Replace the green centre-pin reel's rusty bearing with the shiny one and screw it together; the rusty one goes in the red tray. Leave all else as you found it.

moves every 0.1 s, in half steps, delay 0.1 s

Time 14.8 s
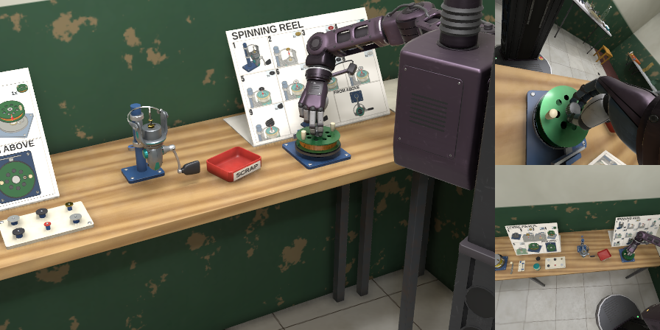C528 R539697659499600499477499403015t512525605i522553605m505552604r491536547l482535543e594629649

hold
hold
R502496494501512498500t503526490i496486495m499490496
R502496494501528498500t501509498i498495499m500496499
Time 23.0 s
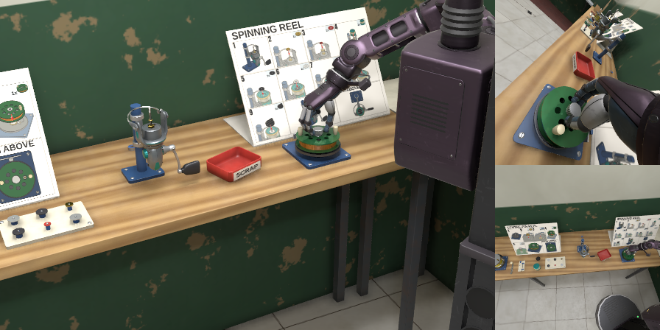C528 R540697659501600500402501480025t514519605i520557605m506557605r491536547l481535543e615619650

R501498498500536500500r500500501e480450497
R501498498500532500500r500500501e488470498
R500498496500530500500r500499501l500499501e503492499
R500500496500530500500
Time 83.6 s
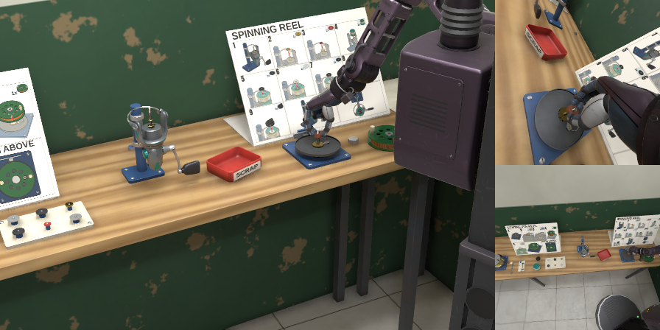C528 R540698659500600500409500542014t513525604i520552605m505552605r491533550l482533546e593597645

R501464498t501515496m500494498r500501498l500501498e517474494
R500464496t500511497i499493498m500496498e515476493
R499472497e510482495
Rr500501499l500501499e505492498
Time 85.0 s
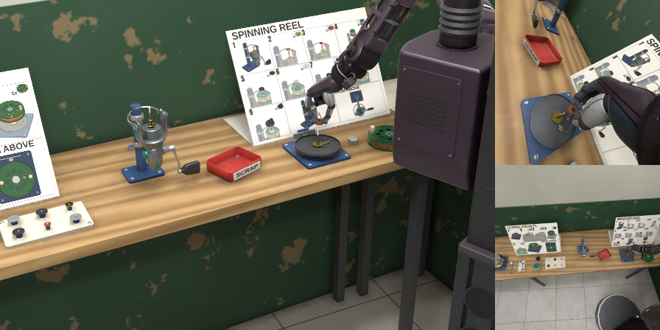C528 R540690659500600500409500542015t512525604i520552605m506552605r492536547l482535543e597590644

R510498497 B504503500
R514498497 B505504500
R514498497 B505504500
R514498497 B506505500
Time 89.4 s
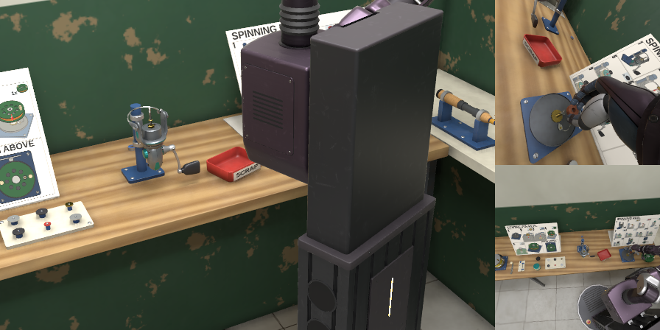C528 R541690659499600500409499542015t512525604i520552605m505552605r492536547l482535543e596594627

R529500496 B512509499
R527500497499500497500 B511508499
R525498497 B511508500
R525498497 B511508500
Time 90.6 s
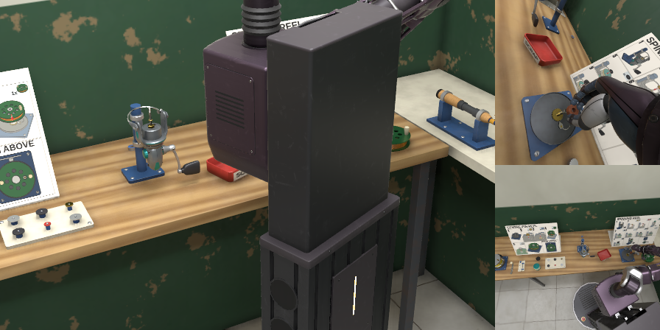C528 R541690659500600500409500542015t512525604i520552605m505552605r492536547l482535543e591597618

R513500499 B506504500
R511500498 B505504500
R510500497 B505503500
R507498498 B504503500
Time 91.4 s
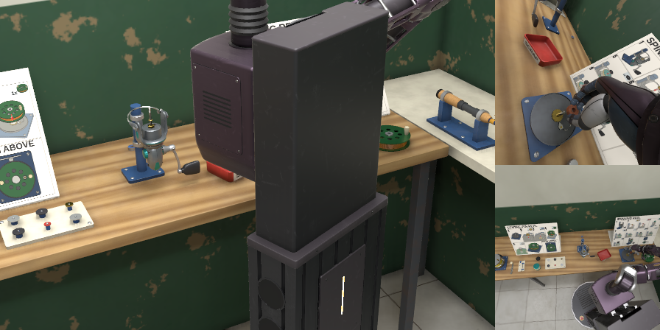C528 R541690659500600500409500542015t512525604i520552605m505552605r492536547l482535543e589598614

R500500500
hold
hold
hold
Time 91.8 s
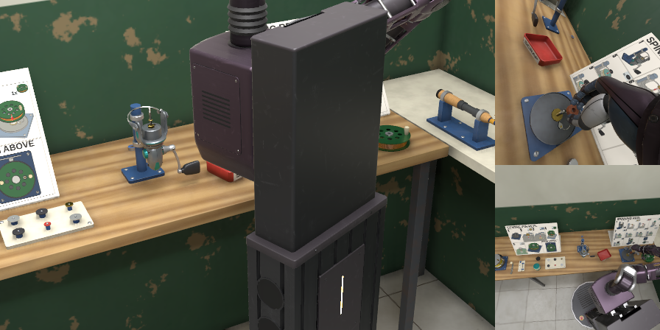C528 R541690660500600500409500542015t512525604i520552605m505552605r492536547l482535543e589598614

R494500498500498500500
R479500494500492500500
R458500486500484500500
R433500479500474500500
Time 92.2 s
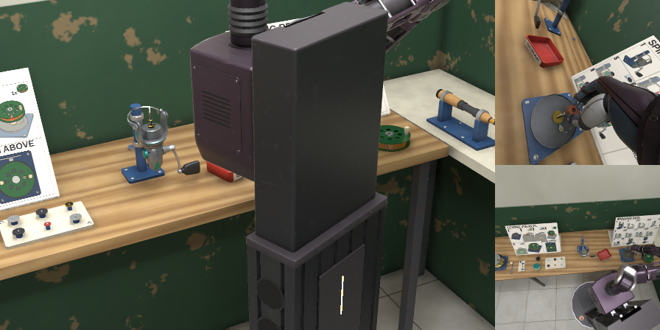C528 R539690659500600500408500539015t512525604i520552605m505552605r492536547l482535543e589598615

R418500473500466500500
R407502469500462500500
R403502467500460500500
R405502468500460500500
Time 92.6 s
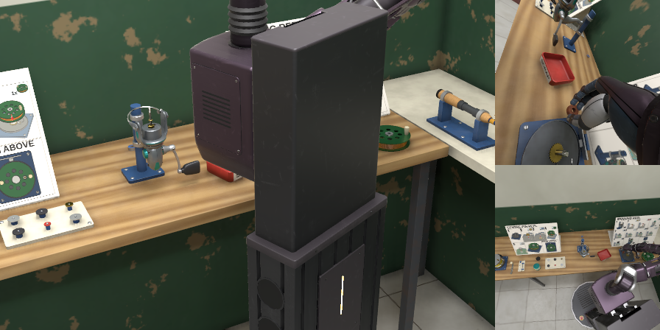C528 R523691653500600500401500516015t512525604i520552605m505552605r492536547l482535543e583597624

R405502468500460500500e451516561
R403502467500460500500m501496499e449524560
R403500469500460500500t502512497i499492498
R407500469499462502500t502514496m500495498
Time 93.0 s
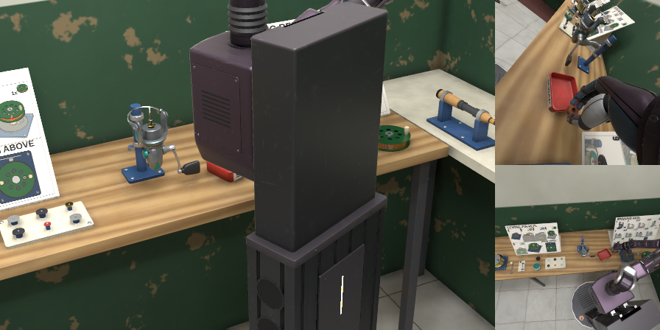C528 R504691647501600500401501487015t512525604i520552605m505552606r492536547l482535543e572599637

R413500469499466502500t502515495i499491497m500494497e489594530
R434500477499474502500t502516495i498490497m499493497
R459498489501484503500e526654482
R478498496e519612479
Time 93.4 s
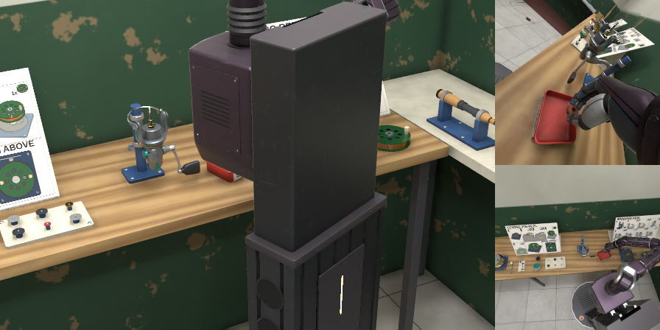C528 R489691641501600499406500466014t512525604i520552606m505552605r492536547l482535543e568616644

R490498498502498501500t502513496i499491497m500495498e502552490
R494500498t501511497i499492497m501497499e498510499
Re500500500
hold
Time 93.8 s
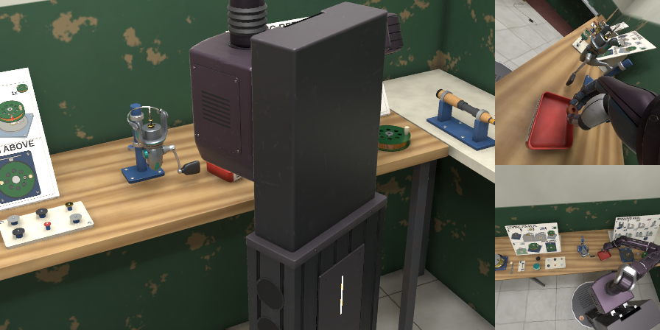C528 R487691641500600500407500464014t512525604i520552605m505552605r492536547l482535543e571631641

Ri499493498
hold
hold
hold
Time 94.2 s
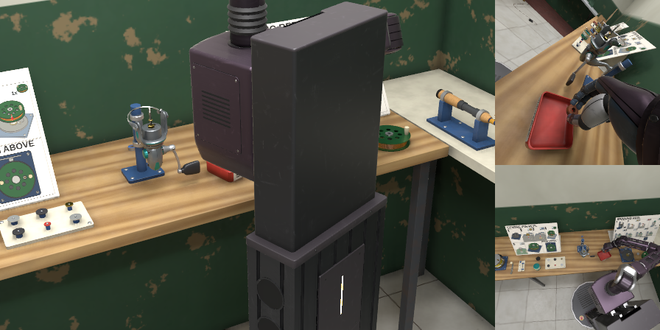C528 R487691641500600500407500464015t512525604i520552605m506552606r492536547l482535543e571631641

hold
R496500499
hold
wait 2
R504516495
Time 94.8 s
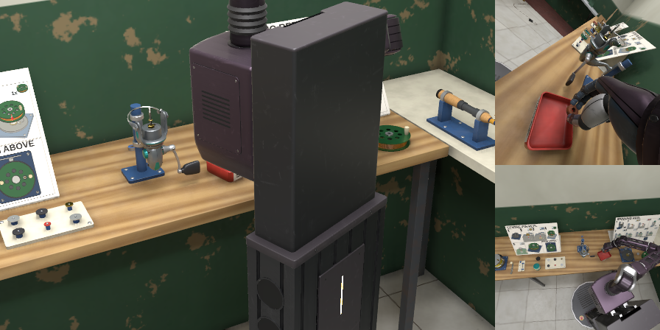C528 R487691641500600500407500464015t512525604i520552605m506552606r492536547l482535543e571632641

R507534492
R511552489
R509560488
R505558491t502511497
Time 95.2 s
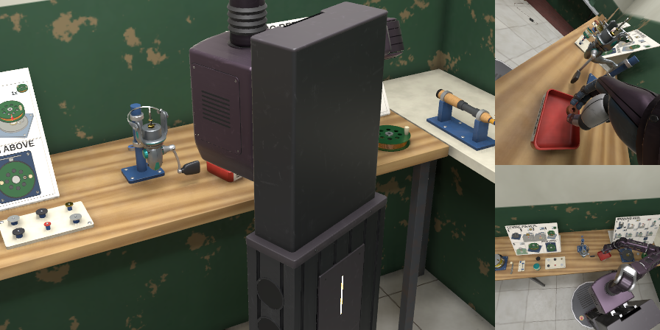C528 R488697640500600500407500464015t512525604i520552605m506552606r492536547l482535543e571635640

R501548496
R499538497
R499530497
R498516499
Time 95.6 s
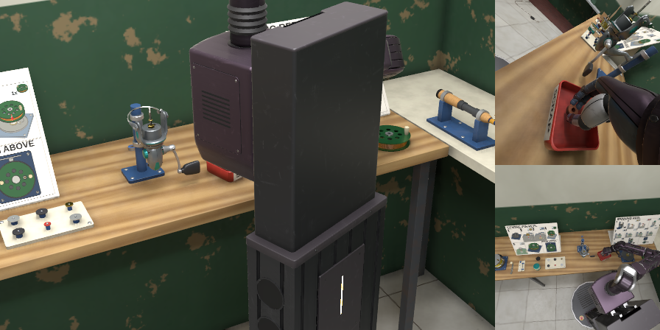C528 R489708639500600500407500464015t513525604i520553606m506552606r492536547l482535543e571644637

hold
hold
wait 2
Rt501508498i499494498
Rt500503499i500498499m500499499
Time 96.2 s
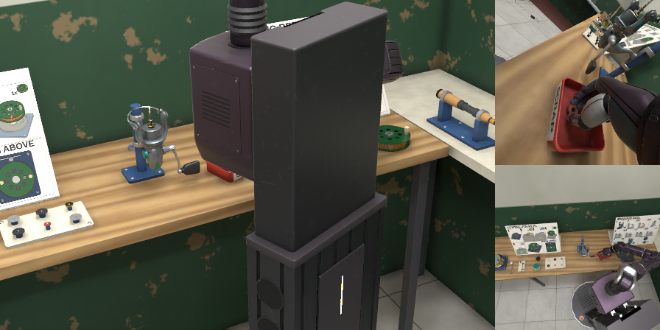C528 R489710639500600500407500464015t513525604i520553606m506552606r492536547l482535543e571646636

Rt500499500i500501500m500501500
Rt500497500i500503500m500503500
Rt500495500i500505500m500505500
Rt500492500i500509500m500509500r500500503l500499503
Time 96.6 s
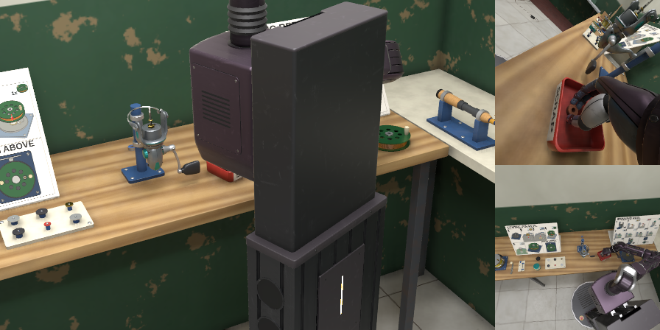C528 R489710639500600500407500464020t513522604i520555605m506554606r492536547l482535543e571646636

Rt500495500i500506500m500507500r500499503
Rr500498506l501498505
Rr500499503l500500503
Rl500500502
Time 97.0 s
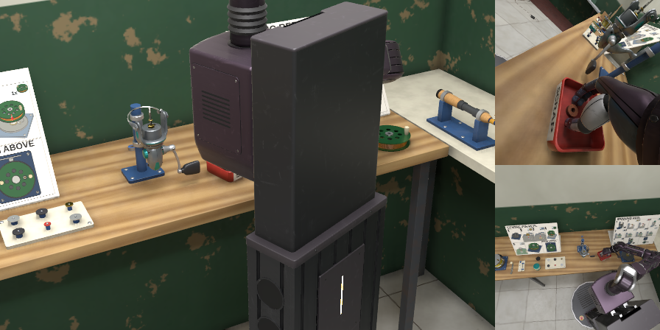C528 R489710639500600500407500464032t512517604i520562605m506562606r492535550l482534546e571646636

R499496497r500500502l500500501
R499478497l500500501
R498456499
R492428503r500500502l501500501
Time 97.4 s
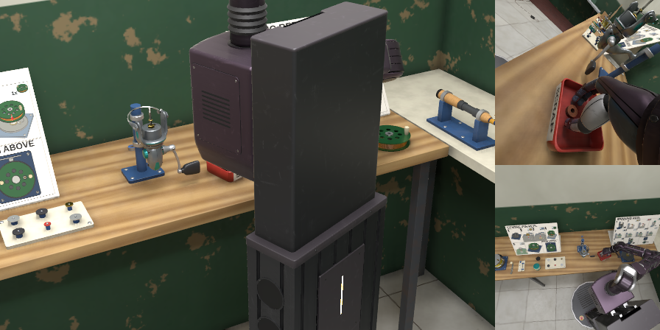C528 R489708639500600500407500464033t512516604i520562605m506562606r492534553l482533548e571644636

R482414513500502500500l501499501
R459430529500508500500
R435456548500512500500
R416476558498514499500
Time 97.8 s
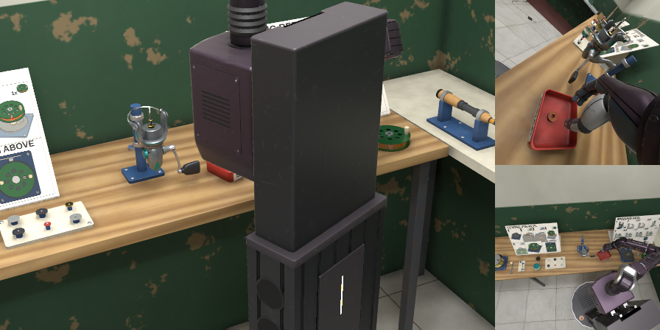C528 R486693642500600501406500466033t512516604i520562605m506562606r492534555l482533550e570637640

R403482564500516500500
R394488558500514500500
R389492550500510500500e387534534
R388496541e388508535
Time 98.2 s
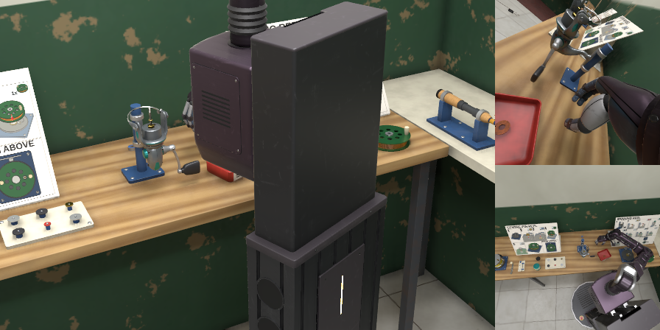C528 R467690654500600499403500476033t512517604i520562605m506562606r492534555l482533550e551656644

R387498538e388496530
R386500536e387492521
R384500535e385484514
R387502534e383484505
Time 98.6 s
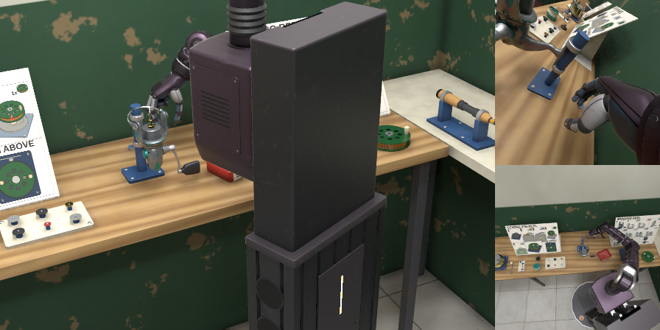C528 R444689662501600498403500478033t512517604i520562605m506562606r492534555l482533550e528656650

R392504532
R421524523
R457548511
R486558503504502501500
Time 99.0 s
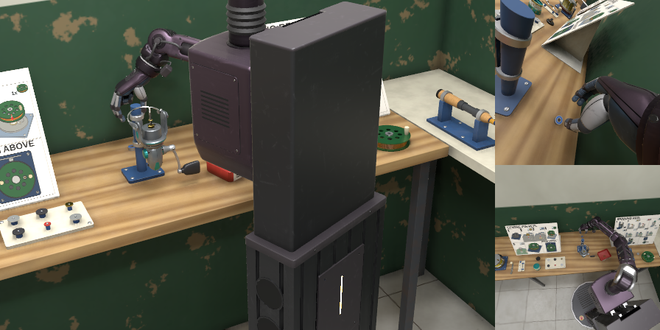C528 R423690669501600498403500477033t512517604i520562605m506562606r492534555l482533550e504653649

R500550500
R500530500
R501512498
R501502498
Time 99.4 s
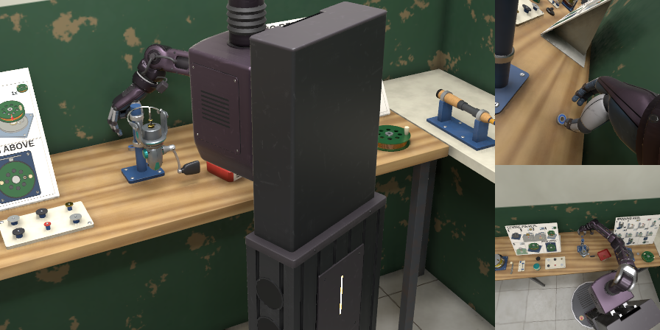C528 R421700669500600500402500478033t512517604i520562605m506562606r492534555l482533550e502656647

hold
hold
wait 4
R501498496
hold
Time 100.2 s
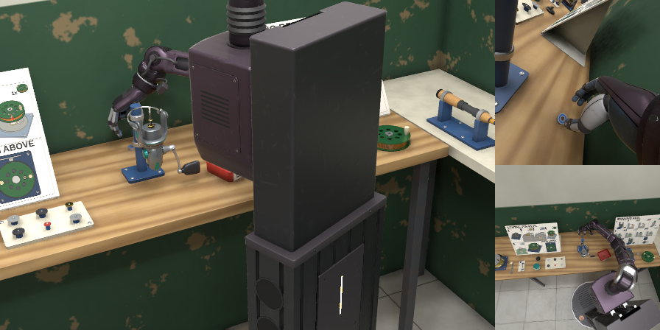C528 R421700670500600500402500478033t512517604i520562605m506562606r492534555l482533550e502656647

hold
R504514501
R505532504
R504544506
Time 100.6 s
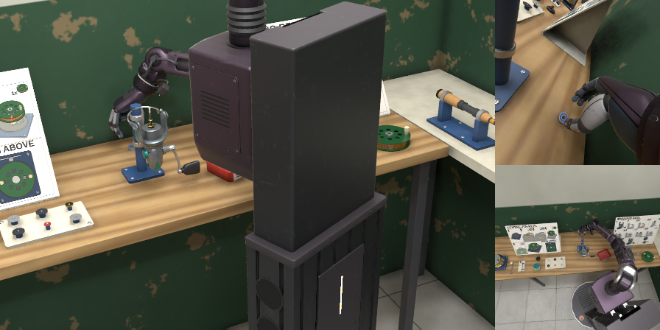C528 R422702670500600500402500478033t512517604i520562605m506562606r492534555l482533550e502657647

R503542503
R504534501
R501524498
R501512498
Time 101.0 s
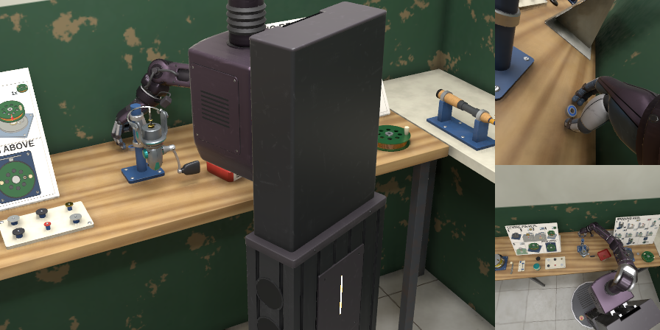C528 R422710671500600500402500478033t512517604i520562605m506562606r492534555l482533550e501659645

hold
Rm499500500
hold
Rt500501500
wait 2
R501500498t500505500i500495500m500495500
hold
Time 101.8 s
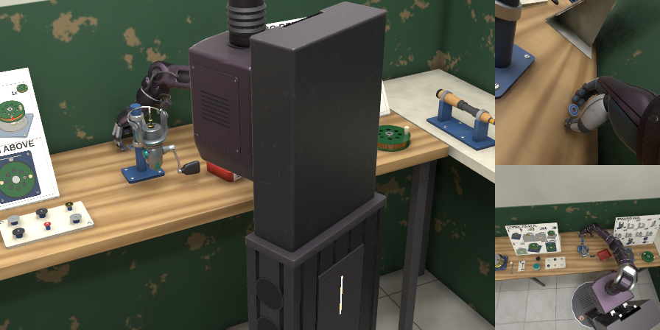C528 R422711671500600500402500478032t512517604i520562605m505562605r492534555l482533550e500660644

R501498498t500505500i500494500m500495500
Rt500504500i500494500m500495500
Rt500504500i500494500m500495500
Rt500504500i500494500m500495500
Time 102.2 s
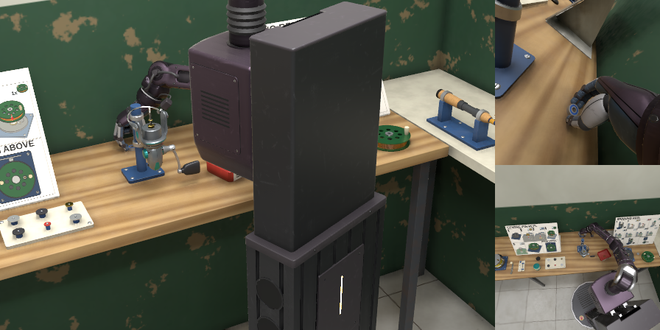C528 R422711671500600500402500478019t513523604i520555606m505555605r492534555l482533550e501660644

Rt500499500i500494500m500495500
Rt500502499i499498499m500499499
Rt501508498i499497499m500498499r500500499
R499498497t501514496i499497498m500497498r500500497l500500498
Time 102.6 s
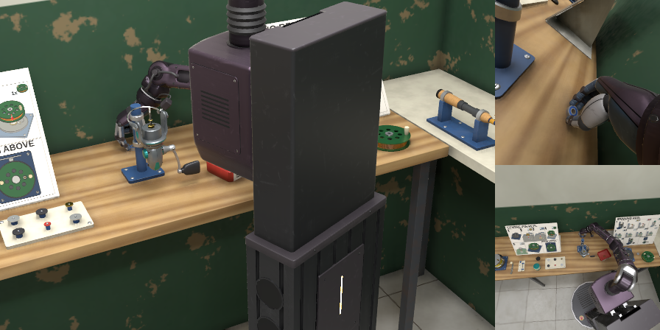C528 R422711671500600500402500478017t512522605i520551606m505552605r492534555l482533550e501660644

R499484497t501514496i499495498m500495498l501500498
R499466497i499494498l501500498
R501446498t501511497m500494497r500500498l501500498
R501434498r500500498l500500498
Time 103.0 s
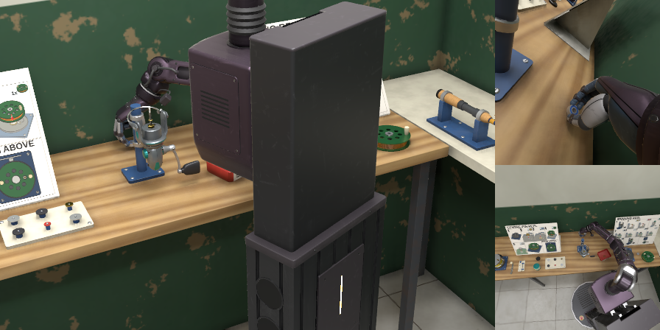C528 R422707671500600500402500478014t513525604i520552605m505553605r492534553l483533547e501659645

R501426498r500500498l500500498
R503426497499498502500
R517432500498498510500m500494498r500500498l500500498
R535440503496500522500
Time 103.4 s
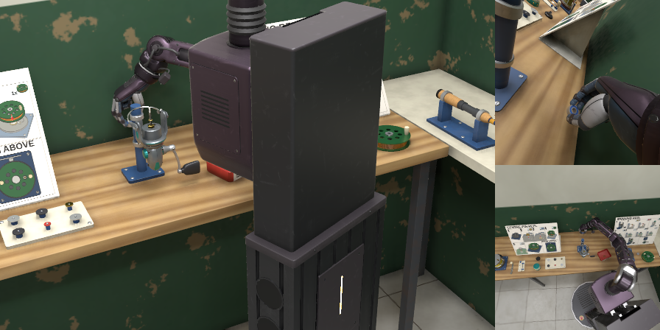C528 R423692671499600500403499478014t513525604i520551605m505552605r492534550l483533545e504654649

R551456507493502529500
R560466506491502535500r500501498l500501499
R556476498494510534500
R552482488495520530500
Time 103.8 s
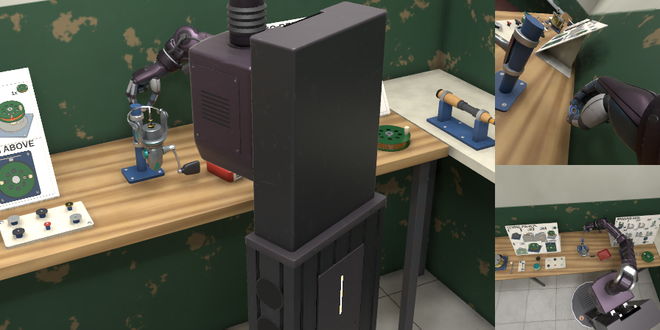C528 R432684672478597496405477480014t513525604i520551605m505553605r492534548l482533544e519655650

R541490477498530523500
R534494472498536516500r499501499l500501500
R525494467499536513500e567514476
R518494464499532513500e536558451
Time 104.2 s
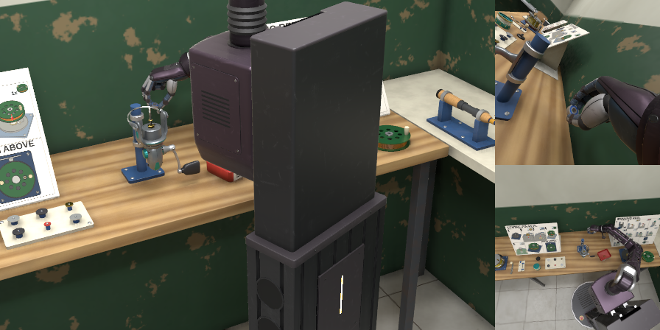C528 R440682668463593501407463501014t513525604i520551605m505552605r492535547l482534543e538658647

R514496469500530511500e501602423
R516500480499528508500e478608412
R512502490500518504500e479570438
R506502496500508500500
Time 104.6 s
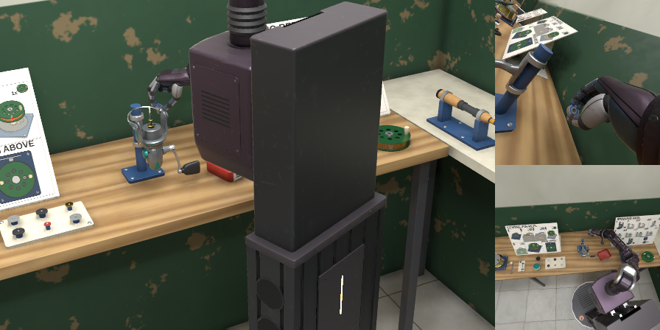C528 R443680663457590509412456519014t513525604i520551605m505553605r491535547l482535543e540674634

hold
R498500499
hold
hold
hold
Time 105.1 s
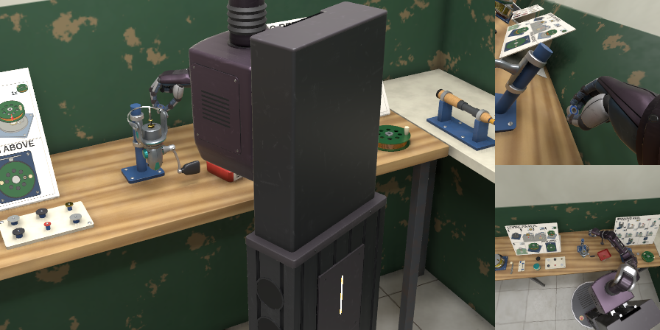C528 R444681663458590510412457521014t513525604i520551605m505553605r491535547l482535543e539677631

hold
hold
R498500499
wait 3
B498498500
B494494500
B486486500
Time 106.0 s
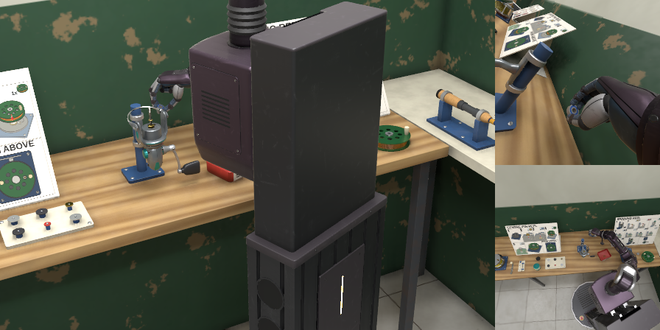C528 R444681664458590510412457521014t513525604i520551605m505553605r491535547l482535543e539677631

B478478500
B471471500
B465466500
B460460500
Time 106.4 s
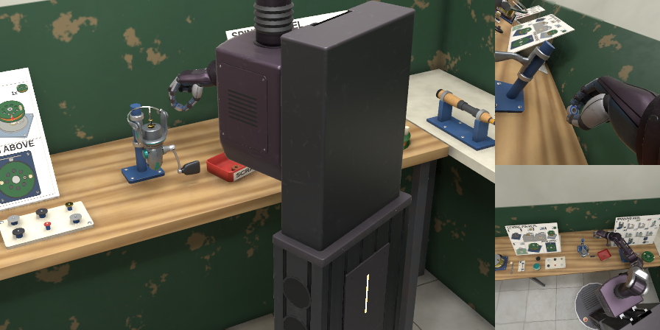C528 R458681664458590510412457521014t513525604i520551605m505553605r491535547l482535543e551677632

B455455501
B453453501
B450451500
B450451500
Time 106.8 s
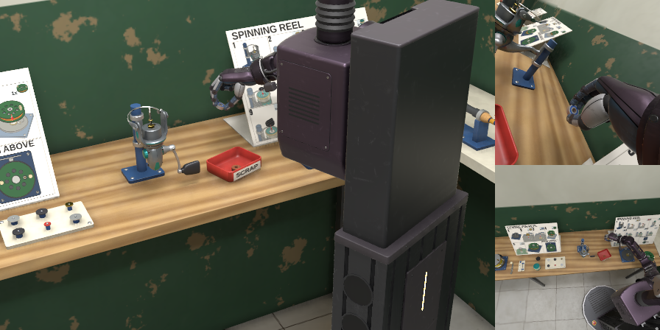C528 R484681665458590510412457521014t513525604i520551605m505553605r491535547l482535543e576677633

B450450500
B452451501
B455455500
B459460500
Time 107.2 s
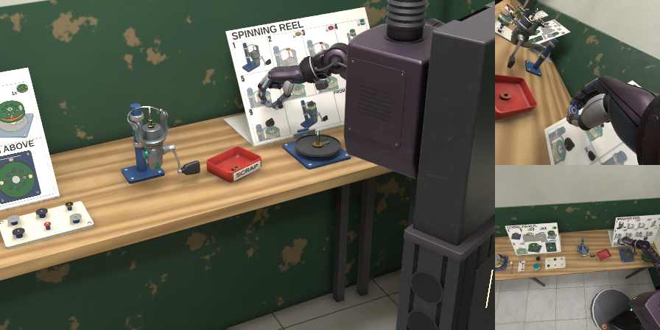C528 R513681666458590510412457520014t513525604i520551605m505553605r491535547l482535543e605677634

B463464500
B470470500
B476476500
B484484500
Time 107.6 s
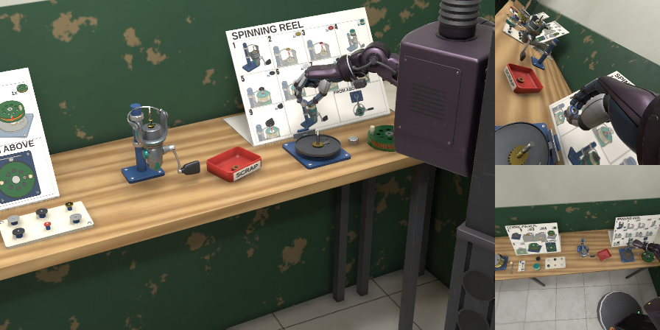C528 R534681667458590510412457520014t513525604i520551605m505553605r491535547l482535543e626677635

B491491501
hold
hold
hold
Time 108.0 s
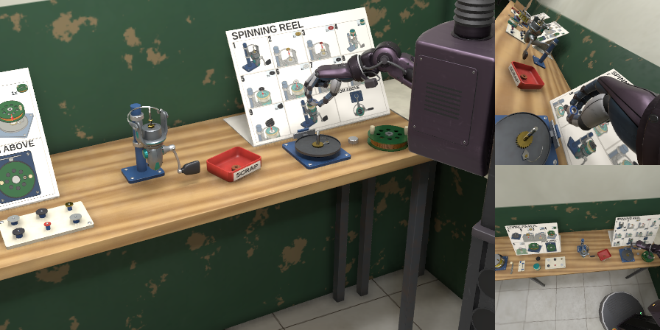C528 R538681667458590510412457520014t513525604i520551605m505553605r491535547l482535543e633677635

R500500500
hold
hold
hold
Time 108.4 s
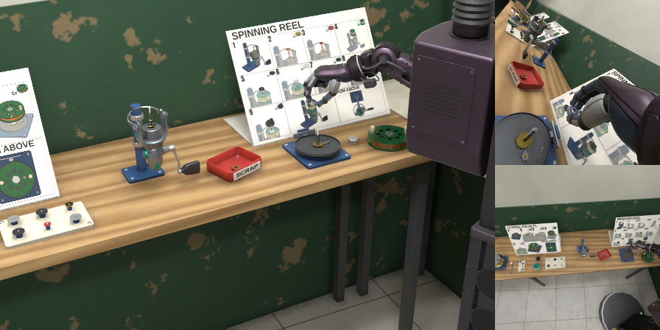C528 R538681667458590510412457520014t513525604i520551605m505553605r491535547l482535543e633677635

R501502492500490504500e503506493
R506504485501480509500e508510486
R508504479501474513500e514506486
R509504478501472513500e517500494
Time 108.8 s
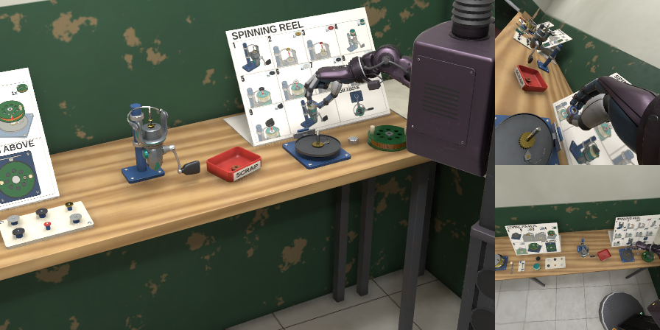C528 R538682665452588505413452510014t513525604i520551605m505553605r491535547l482535543e634679633

R509504478501470513500e517496500
R508506479501472513500e519490505
R506504483499476513500e514492503
R503502486500480511500e504498500
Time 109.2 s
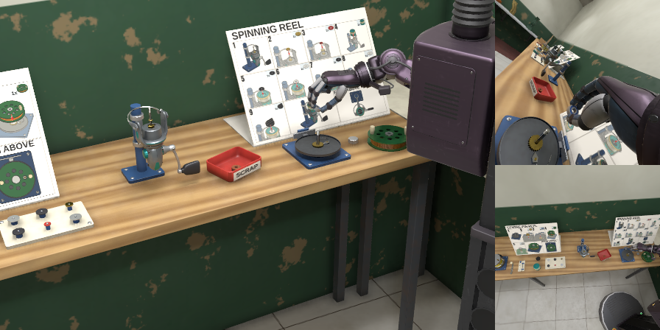C528 R540682661445583497417445495014t513525604i520551605m505553605r491535547l482535543e637678633

R501500492
R500500496499496502500
hold
hold
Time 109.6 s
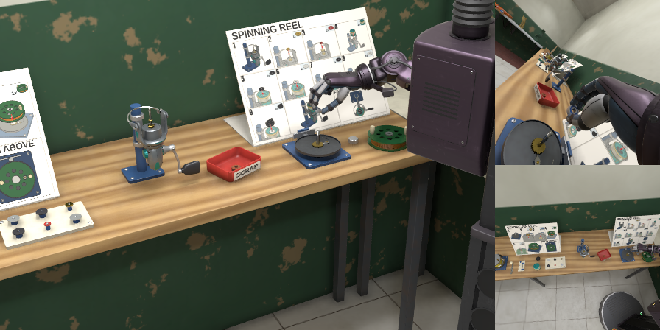C528 R540683660442581492419442489014t513525604i520551605m505553605r491535547l482535543e637678633

hold
Re514484514
R499498497e531454536
R499498497e541430550
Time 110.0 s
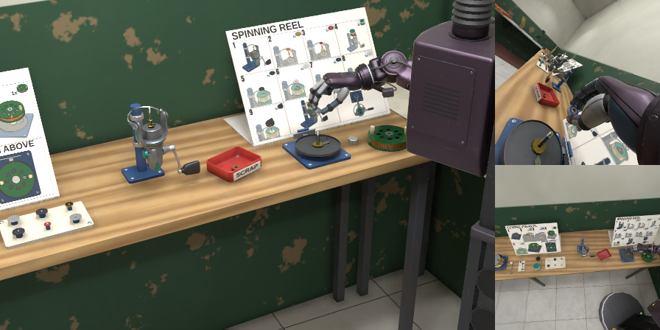C528 R540683659442581492419442489014t513525604i520551605m505553605r491535547l482535543e638677634

Re536422550
Re527424547
Re517430541
Re511438534
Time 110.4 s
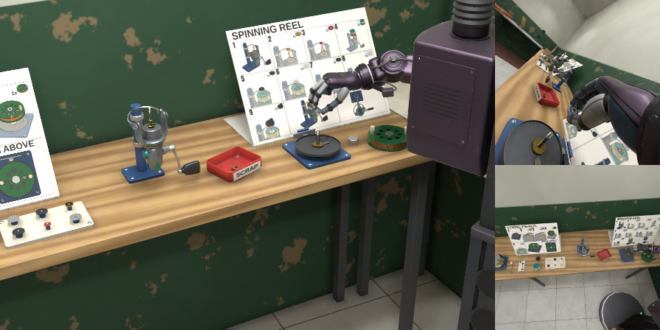C528 R540683659442581492419442489014t513525604i520551605m505552605r491535547l482535543e645662644

Re505446527
Re502450524
Re498456521
Re498462516
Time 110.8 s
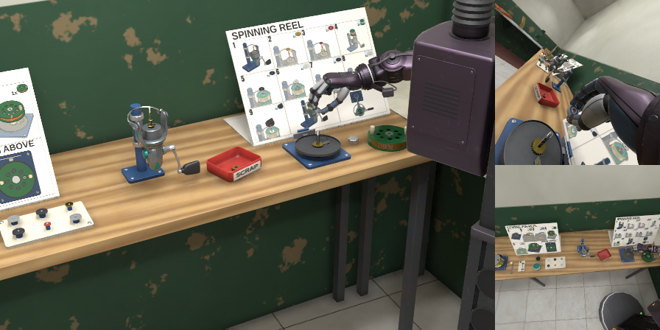C528 R540683660442581492419442490014t513525604i520551605m505553605r491535547l482535543e647650650

Re497466514
Re495468513
R501500498
hold
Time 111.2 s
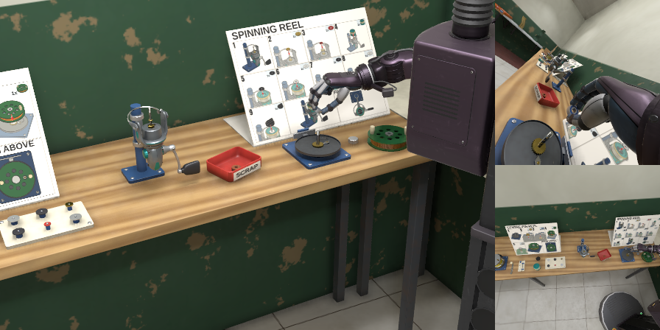C528 R540683660442581493419442489014t513525604i520551605m505553605r491535547l482535543e646642654

R499500497
hold
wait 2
R499500497500514500500i500495498m499493497r500501500
R498500495500530500500
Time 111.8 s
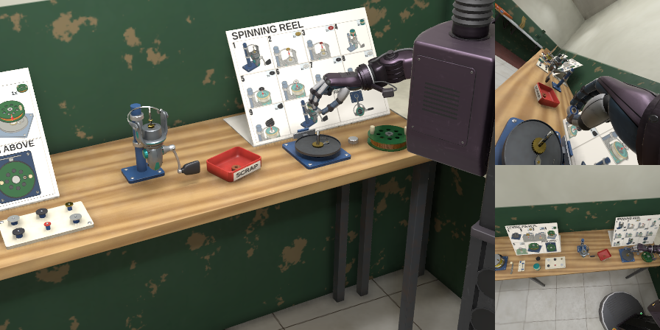C528 R540683660442581492419442489014t513525604i520551605m505553605r491535547l482535543e646642654

R498498493500538500500
R500498496500538500500
R500500496500538500500
R498504495501538498500
